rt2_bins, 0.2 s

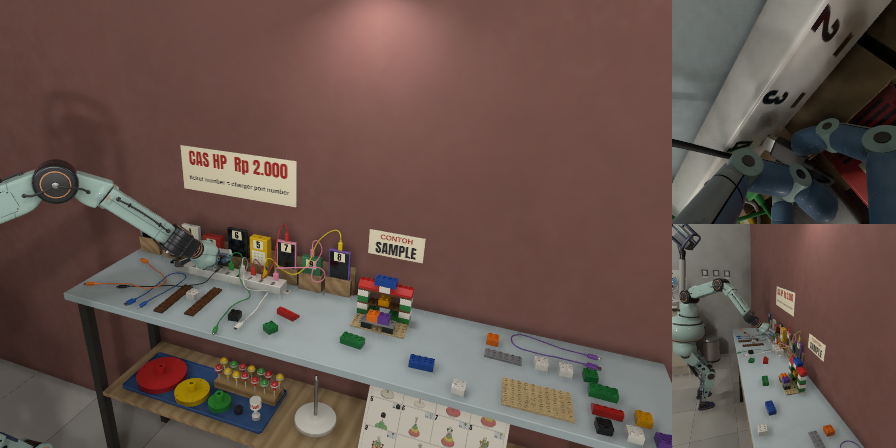R 520 -573 41, 72 -22 -66, 66 -5 75, 24, tips 0 27 99, 14 7 130, -15 7 131. Base. Camera -866 -1158 829, 91 13 -39, 15 -99 4

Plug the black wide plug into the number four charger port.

0 128 128 128 127 123 130 240 128 128 128 128 128 128 128 128 128 128 128 128
